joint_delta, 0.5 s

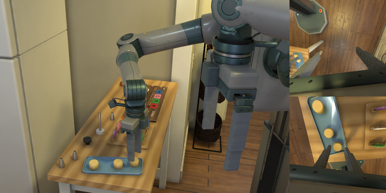R joints 72 22 -98 114 -111 84 125, 470 -38 857, -1 -1 -100, -52 -85 1, 47. L joints 5 107 17 131 -62 94 -136, 352 435 1214, 0 0 -100, 0 100 0, 128. Torso joints 780. Base. Camera 564 932 1548, -12 -90 -42, -99 11 3

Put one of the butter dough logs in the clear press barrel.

R498499499499495497497500 L500499500500500500500500 B500500500
